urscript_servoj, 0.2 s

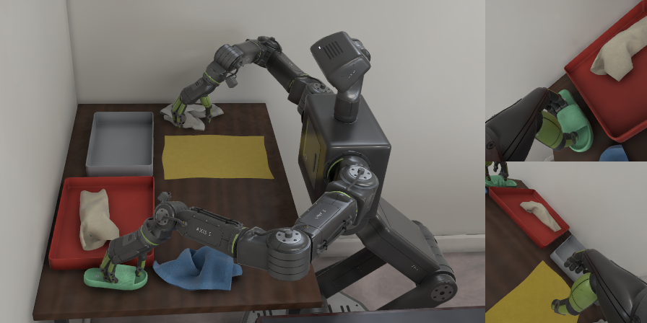R joints 103 72 -78 129 -98 81 -134, 409 -245 965, 0 -1 -100, 98 21 0, 70, tips 15 5 124, 21 89 125, 4 89 125, -13 90 121, -27 91 108. L joints 96 52 -101 93 64 -53 49, 602 260 843, 6 -1 -100, -100 6 -6, 37, tips 15 -16 125, 21 -70 125, 4 -66 125, -13 -77 121, -28 -64 109. Torso joints 285. Base. Camera 505 1388 1935, -13 -82 -56, -99 12 6
servoj([1.8011, 1.2532, -1.3628, 2.2544, -1.7145, 1.4071, -2.3318]) # right
rq_move(70) # right
set_thumb([0.015, 0.005, 0.124]) # right
set_index([0.021, 0.089, 0.125]) # right
set_middle([0.004, 0.089, 0.125]) # right
set_ring([-0.013, 0.090, 0.121]) # right
set_little([-0.027, 0.091, 0.108]) # right
servoj([1.6818, 0.9049, -1.7650, 1.6194, 1.1254, -0.9252, 0.8476]) # left
rq_move(156) # left
set_thumb([0.015, -0.016, 0.125]) # left
set_index([0.021, -0.070, 0.125]) # left
set_middle([0.004, -0.066, 0.125]) # left
set_ring([-0.013, -0.077, 0.121]) # left
set_little([-0.028, -0.064, 0.109]) # left
set_torso([0.285])
set_base([0.000, 0.000, 0.0000])

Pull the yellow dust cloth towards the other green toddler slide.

servoj([1.8103, 1.2491, -1.3563, 2.2482, -1.7032, 1.4174, -2.3347]) # right
set_ring([-0.013, 0.089, 0.121]) # right
set_little([-0.027, 0.091, 0.109]) # right
servoj([1.7509, 0.9033, -1.7945, 1.6199, 1.1791, -0.9431, 0.8289]) # left
rq_move(195) # left
set_thumb([0.016, -0.029, 0.123]) # left
set_index([0.021, -0.062, 0.124]) # left
set_middle([0.004, -0.064, 0.125]) # left
set_ring([-0.013, -0.076, 0.121]) # left
set_little([-0.027, -0.064, 0.109]) # left
set_torso([0.281])
set_base([0.000, 0.000, 0.0001])
